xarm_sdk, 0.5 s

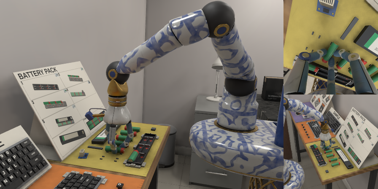R 472 211 17, 1 0 -100, -5 -100 0, 19, tips 0 -21 147, 13 9 146, -13 9 145. Camera 256 968 378, 17 -96 -22, -98 -18 3
arm.set_servo_cartesian([472.0, 211.5, 16.7, 179.8, -0.4, -2.6])
arm.set_gripper_position(112)
arm.move_thumb(0.0, -20.6, 147.0)
arm.move_index(12.7, 9.2, 145.9)
arm.move_middle(-12.6, 9.3, 145.1)

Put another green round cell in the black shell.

arm.set_servo_cartesian([466.0, 209.1, 56.5, 180.0, 0.3, 6.0])
arm.set_gripper_position(21)
arm.move_thumb(0.0, -14.2, 144.7)
arm.move_index(9.7, 5.1, 144.3)
arm.move_middle(-10.2, 6.2, 143.9)
